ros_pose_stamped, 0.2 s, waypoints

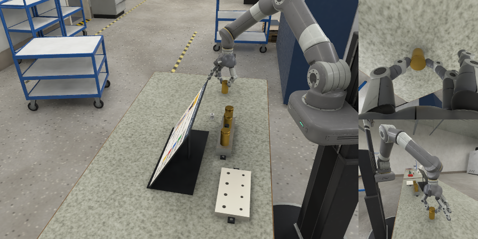R 327 -586 76, 0 0 -100, 60 -80 0, 34, tips 0 -30 176, 30 103 173, 0 27 178, -30 102 173. Base. Camera 652 1032 854, -3 -84 -54, -100 5 -2
pose: {position: {x: 0.3267, y: -0.5856, z: 0.0758}, orientation: {x: -0.949, y: -0.316, z: -0.001, w: 0.000}}
gripper: {position: 0.0336}
thumb: {thumb_x: 0.0000, thumb_y: -0.0301, thumb_z: 0.1755}
index: {index_x: 0.0303, index_y: 0.1027, index_z: 0.1727}
middle: {middle_x: 0.0000, middle_y: 0.0268, middle_z: 0.1781}
ring: {ring_x: -0.0303, ring_y: 0.1022, ring_z: 0.1729}
base: {forward: 0.0000, left: 0.0000, turn_left: 0.000}

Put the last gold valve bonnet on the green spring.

pose: {position: {x: 0.3261, y: -0.5849, z: 0.0876}, orientation: {x: -0.949, y: -0.316, z: -0.001, w: 0.000}}
gripper: {position: 0.0188}
thumb: {thumb_x: 0.0000, thumb_y: -0.0154, thumb_z: 0.1708}
index: {index_x: 0.0303, index_y: 0.0979, index_z: 0.1754}
middle: {middle_x: 0.0000, middle_y: 0.0039, middle_z: 0.1700}
ring: {ring_x: -0.0303, ring_y: 0.0968, ring_z: 0.1751}
base: {forward: -0.0002, left: 0.0000, turn_left: 0.000}
